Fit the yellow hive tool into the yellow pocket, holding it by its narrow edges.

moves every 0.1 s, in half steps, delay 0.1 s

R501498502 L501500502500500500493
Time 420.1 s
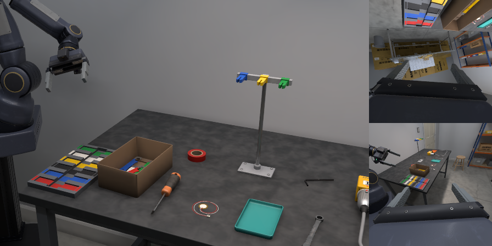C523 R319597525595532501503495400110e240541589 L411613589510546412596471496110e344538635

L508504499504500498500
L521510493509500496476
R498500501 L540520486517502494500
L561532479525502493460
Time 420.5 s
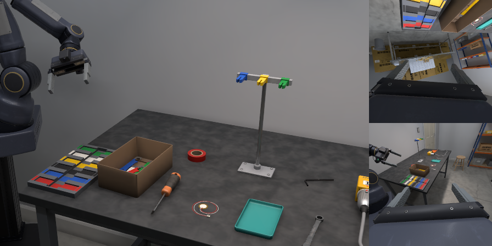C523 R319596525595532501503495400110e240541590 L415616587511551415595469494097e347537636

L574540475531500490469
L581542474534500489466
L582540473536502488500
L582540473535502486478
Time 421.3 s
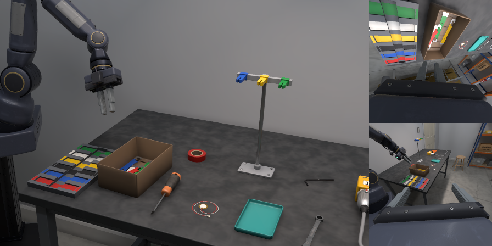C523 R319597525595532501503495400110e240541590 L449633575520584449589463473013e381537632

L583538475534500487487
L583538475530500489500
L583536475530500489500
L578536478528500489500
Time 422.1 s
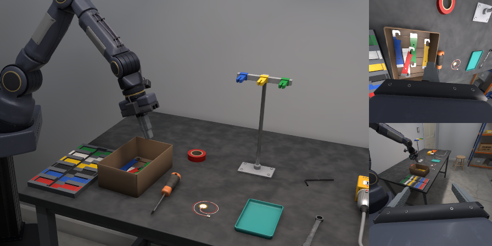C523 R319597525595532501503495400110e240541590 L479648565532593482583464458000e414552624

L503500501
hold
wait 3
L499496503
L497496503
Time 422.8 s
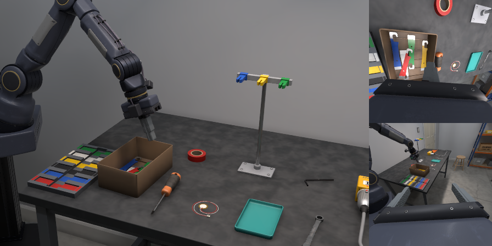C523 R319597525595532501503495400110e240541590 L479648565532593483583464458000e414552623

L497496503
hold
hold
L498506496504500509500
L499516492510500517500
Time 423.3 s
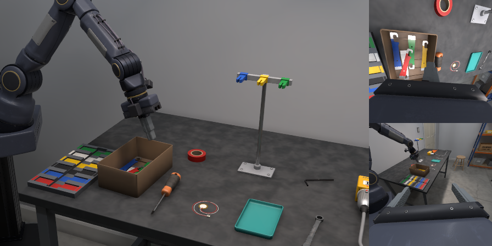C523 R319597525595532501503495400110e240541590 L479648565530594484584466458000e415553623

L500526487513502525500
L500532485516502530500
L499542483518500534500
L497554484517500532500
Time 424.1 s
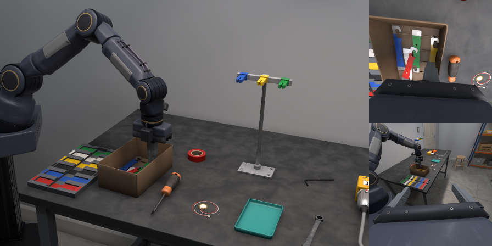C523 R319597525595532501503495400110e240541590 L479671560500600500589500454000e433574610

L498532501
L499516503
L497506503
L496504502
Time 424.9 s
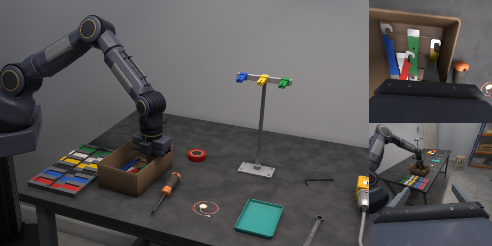C523 R319597525595532501503495400110e240541590 L478676561500600500589500454000e433575610

L483502510
L484502509
L490498507
L495492504501500502525
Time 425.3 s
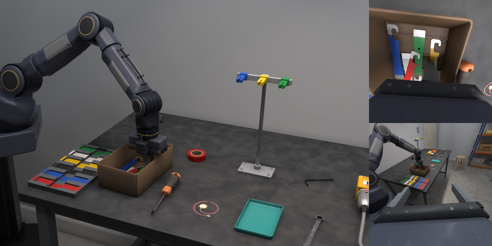C523 R319597525595532501503495400110e240541590 L475676562500600500589500454000e432573611

L502490499
L505490498
L505494498
L504496498
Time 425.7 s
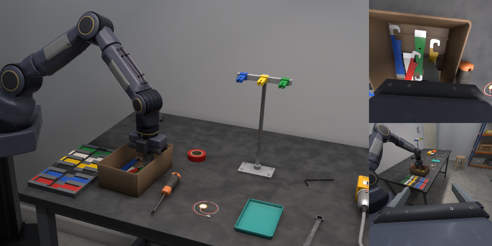C523 R319597525595532501503495400110e240541590 L476675562500600500589500454004e432573610

hold
hold
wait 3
L500502500499500498500
L500506500
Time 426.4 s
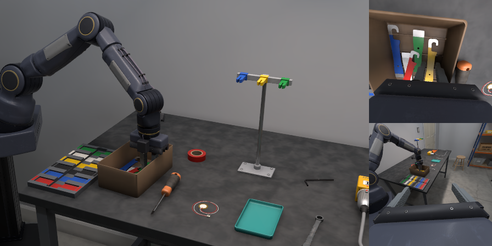C523 R319597525595532501503495400110e240541590 L477675562500600500589500454025e432573610

L498506501
L498506501
L499506503
L499504503
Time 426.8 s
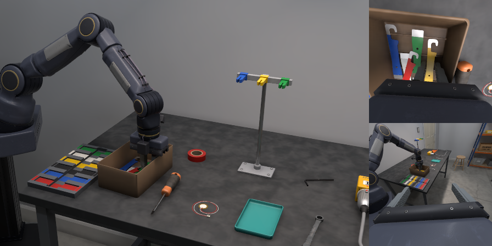C523 R319597525595532501503495400110e240541590 L477677562500600500589500454025e433574610

hold
hold
L498498501500500500475
hold
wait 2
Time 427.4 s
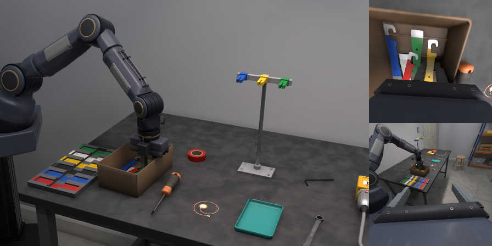C523 R319597525595532501503495400110e240541590 L477677562500600500589500454025e433575610

hold
hold
hold
hold
L498482501
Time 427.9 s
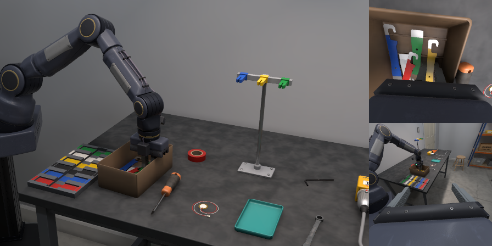C523 R319597525595532501503495400110e240541590 L477677562500600500589500454018e433575610

L498464501
L496440502
L496424502500502500500e480468518
L490414502498508496500
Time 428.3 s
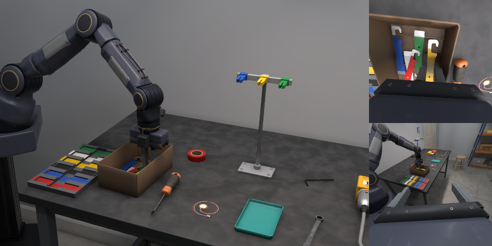C523 R319597525595532501503495400110e240541590 L477664562501600500588499453018e430569612

L484422507499514494500
L471442509497522488500
L465466509498528486500
L461482511497532484500
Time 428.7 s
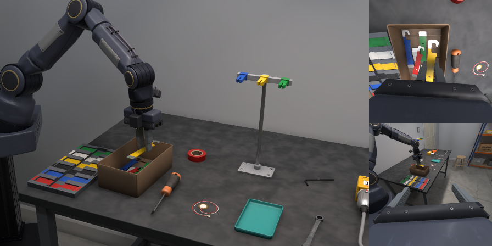C523 R319597525595532501503495400110e240541590 L472654563508600498580492441018e422559617

L461486511497532484500
L461486511497532484500
L461486511497534484500
L461490511498534486500
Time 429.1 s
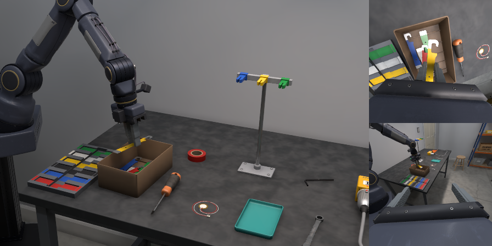C523 R319597525595532501503495400110e240541590 L464652565519598492562482424018e413551622

L457490511497534488500
L455492512499536492500
L455496512501536493500
L453502513504536494500
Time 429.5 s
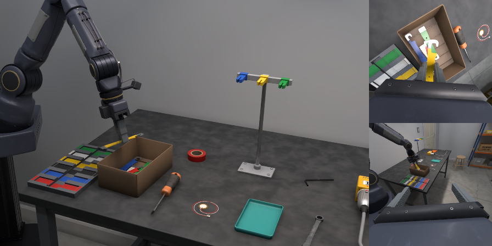C523 R319597525595532501503495400110e240541590 L454651567524596485536477409018e405546626

L453504513503536497500
L451506513504536500500
R499498503 L452508515508534503500
L452512515511536504500
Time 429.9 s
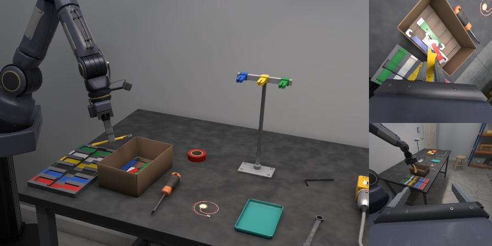C523 R319597525595532501503495400110e240541589 L445652570520597484514481403018e400544628

L452516515512536508500
L454518514511534510500
L454520514513532509500
L454520514513532509500
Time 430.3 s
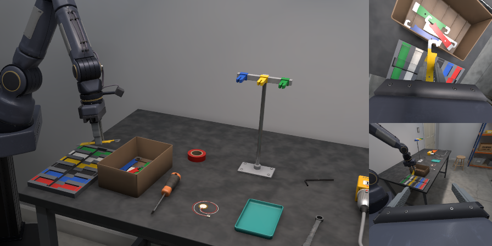C523 R319597525595532501503495400110e240541589 L434657573510599489487491401018e401544628

L454520514513532509500
L455526516514532511500
L456536515513530509500e534518493
L466548513510524507500
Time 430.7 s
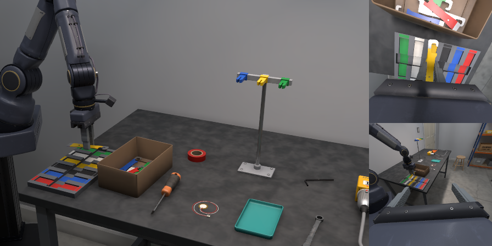C523 R319597525595532501503495400110e240541589 L426662576502600497467498406018e405546627

L480554509506514504500
L491546504503506503500
L496534502
L498516501
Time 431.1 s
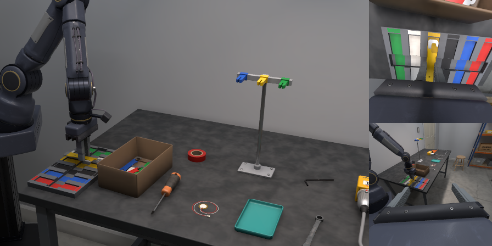C523 R319597525595532501503495400110e240541589 L423673576500600500461500408018e413551623

hold
hold
hold
L500500500
L502504499499500498500
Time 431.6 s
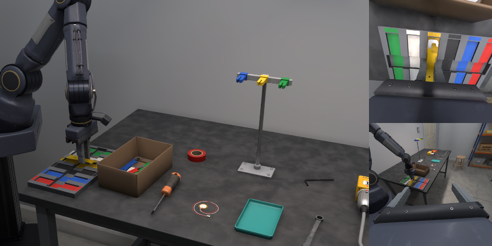C523 R319597525595532501503495400110e240541590 L423673577500600500461500408018e414552623

L501508497
L500510500
L498508501
L499508503
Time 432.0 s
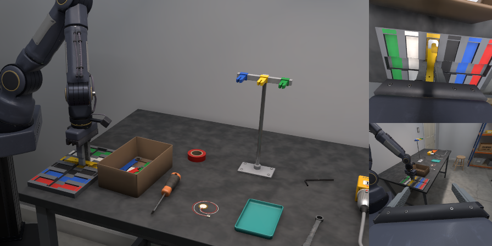C523 R319597525595532501503495400110e240541589 L424675576500600500461500408018e415553621

L499508503
L499506503
L498504501
L498498501
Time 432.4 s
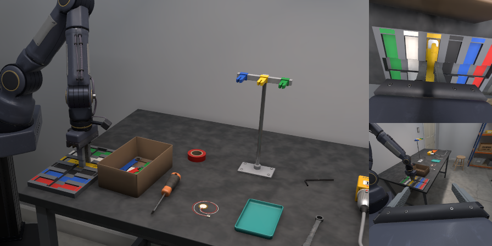C523 R319597525595532501503495400110e240541590 L424677576500600500461500408018e416554621

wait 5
L501498502500500500515
hold
L498498501
hold
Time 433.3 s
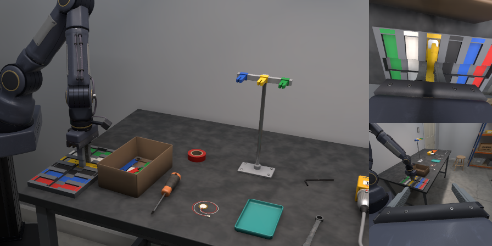C523 R319597525595532501503495400110e240541590 L424677576500600500461500408027e416554621

hold
hold
L499496503500500500503
L499486503
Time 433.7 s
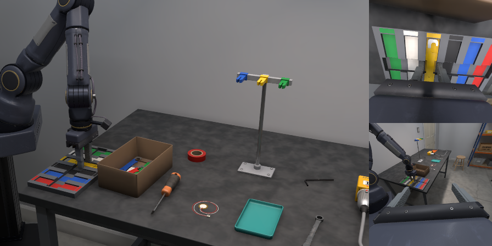C523 R319597525595532501503495400110e240541590 L424676576500600500461500408036e416554621

L498472501497500499508
L497454503497500497500
L493438508495500494515
L487426510489502485500
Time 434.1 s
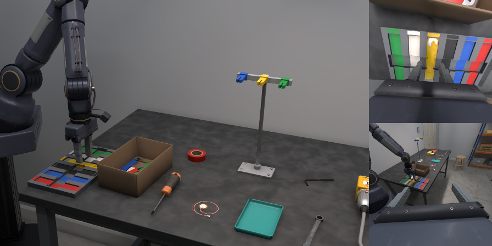C523 R319597525595532501503495400110e240541590 L423666577504600497461498408059e408548625

L482424515484500479513
L481426515481500478500
L482432515482500480506
L488446512486500484500
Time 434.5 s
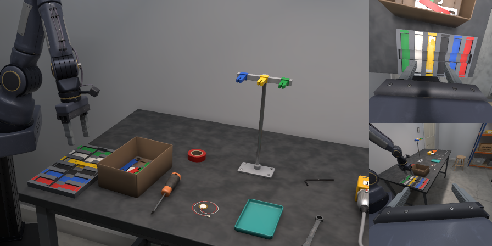C523 R319597525595532501503495400110e240541589 L419651580520597484460493409077e382538634

L491464509491500489500
L495484504
L499494503
hold
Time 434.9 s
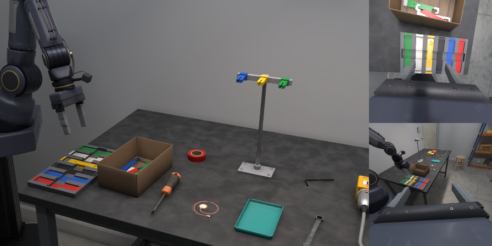C523 R319597525595532501503495400110e240541589 L418647580523595481460491409077e373537638

hold
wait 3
L501500502
hold
hold
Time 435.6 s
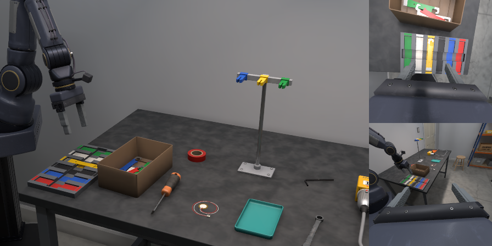C523 R319597525595532501503495400110e240541589 L419648580523596481460492409077e374537637

L498500501
hold
hold
hold
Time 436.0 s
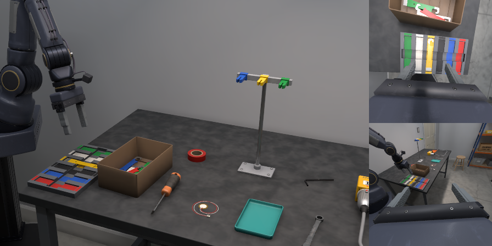C523 R319597525595532501503495400110e240541589 L418648580523596481460492409077e374537637

hold
hold
hold
hold
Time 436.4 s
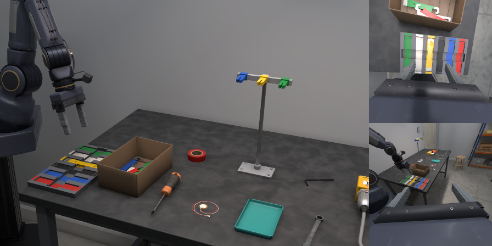C523 R319597525595532501503495400110e240541589 L418648580523596481460492409077e374537637

hold
hold
hold
hold
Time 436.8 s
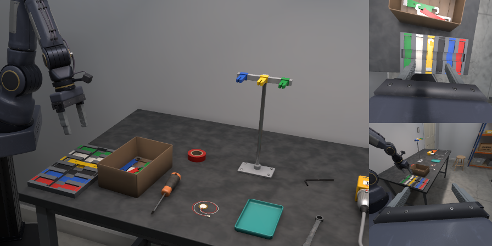C523 R319597525595532501503495400110e240541589 L418648580523596481460492409077e374537637

done
